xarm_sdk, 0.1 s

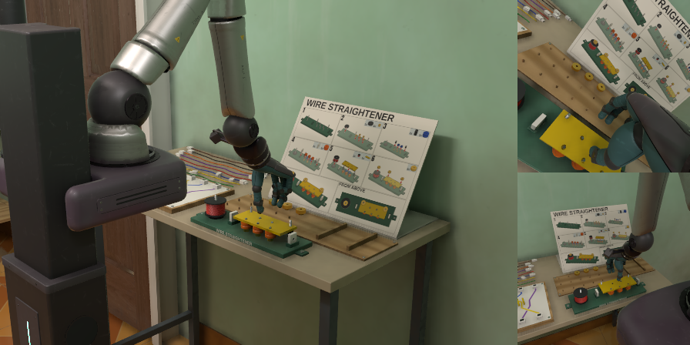R 462 7 73, 0 0 -100, 100 7 0, 45, tips 15 17 124, 24 78 126, 6 77 125, -10 40 65, -21 39 59. Base. Camera -634 -1068 632, 67 68 -30, 71 -70 0
arm.set_servo_cartesian([461.7, 7.0, 72.8, 179.8, -0.3, 94.2])
arm.set_gripper_position(401)
arm.move_thumb(14.8, 17.1, 124.3)
arm.move_index(23.7, 77.8, 125.7)
arm.move_middle(6.1, 77.0, 125.5)
arm.move_ring(-10.0, 39.7, 65.4)
arm.move_little(-21.3, 39.0, 59.3)
base.move(0.0, 0.0, 0.0)

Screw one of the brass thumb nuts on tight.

arm.set_servo_cartesian([511.4, 17.1, 68.2, 179.8, -0.2, 104.7])
arm.set_gripper_position(358)
arm.move_thumb(14.8, 19.1, 124.3)
arm.move_index(23.7, 72.8, 125.7)
arm.move_middle(6.1, 73.0, 125.5)
arm.move_ring(-10.1, 39.4, 64.9)
arm.move_little(-21.0, 39.1, 59.3)
base.move(0.1, 0.0, 0.0)
